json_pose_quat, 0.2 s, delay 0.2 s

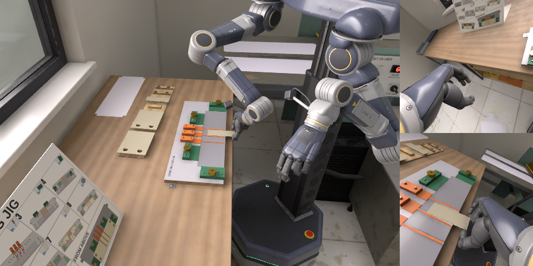R 281 -54 835, 27 -14 -95, -48 -88 -1, 28, tips 15 17 107, 16 76 108, 6 43 67, -10 42 59, -22 41 53. L 341 340 996, -1 0 -100, -94 -34 0, 34, tips 15 -22 125, 24 -71 126, 6 -71 126, -10 -41 66, -21 -39 60. Base. Camera 825 786 1578, -34 -72 -60, -91 42 1
{"right": {"position": [0.281, -0.054, 0.835], "rotation": [0.034, 0.957, -0.247, 0.150], "gripper": 0.028, "thumb": [0.015, 0.017, 0.107], "index": [0.016, 0.076, 0.108], "middle": [0.006, 0.043, 0.067], "ring": [-0.010, 0.042, 0.059], "little": [-0.022, 0.041, 0.053]}, "left": {"position": [0.341, 0.340, 0.996], "rotation": [0.000, -0.819, 0.574, 0.003], "gripper": 0.034, "thumb": [0.015, -0.022, 0.125], "index": [0.024, -0.071, 0.126], "middle": [0.006, -0.071, 0.126], "ring": [-0.010, -0.041, 0.066], "little": [-0.021, -0.039, 0.060]}, "base": [0.000, 0.000, 0.000]}

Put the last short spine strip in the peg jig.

{"right": {"position": [0.277, -0.051, 0.835], "gripper": 0.029, "thumb": [0.016, 0.017, 0.107], "index": [0.016, 0.078, 0.108], "middle": [0.006, 0.043, 0.074], "ring": [-0.010, 0.040, 0.066], "little": [-0.021, 0.040, 0.058]}, "left": {"position": [0.342, 0.340, 0.996], "thumb": [0.016, -0.023, 0.125]}}
